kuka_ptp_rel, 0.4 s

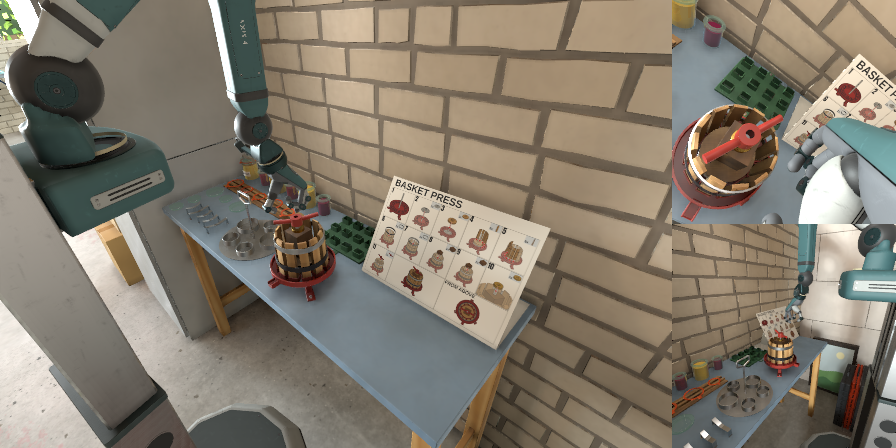R joints 21 42 140 -20 0, 367 -101 1090, -30 12 -95, 88 -34 -32, 30, tips 16 16 107, 16 78 108, 6 43 74. Torso joints 968. Base. Camera -130 -664 1535, 65 53 -55, 59 -80 -7

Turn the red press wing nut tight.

PTP_REL {A1 -0.03, A2 0.02, A3 -0.09, A4 0.07, A5 0.02}
GRIP(25.5)
SET_thumb({thumb_x 26.9, thumb_y 16.7, thumb_z 2.0})
SET_index({index_x 0.9, index_y 17.2, index_z 4.9})
SET_middle({middle_x -1.0, middle_y 5.3, middle_z 18.8})
